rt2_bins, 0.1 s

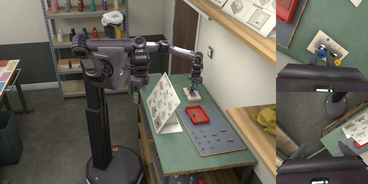R 395 -348 497, 0 0 -100, 0 100 0, 110. L 569 460 97, 0 0 -100, -87 49 0, 26. Base. Camera 792 -1378 1238, -31 78 -55, 93 36 -1

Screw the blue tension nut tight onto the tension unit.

0 128 128 128 128 128 128 0 128 128 126 128 128 128 206 128 128 128
